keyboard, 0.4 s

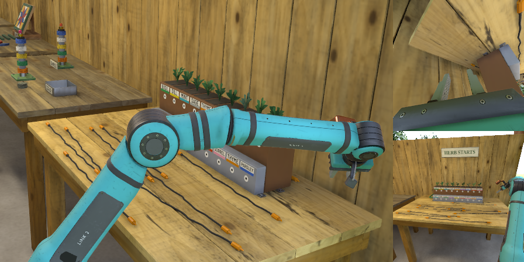R 457 582 1363, 0 73 69, -100 0 0, 40. Base. Camera 1547, 2 32 95, 100 -5 0

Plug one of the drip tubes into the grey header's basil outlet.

> d3 f27 w68 i1 q5
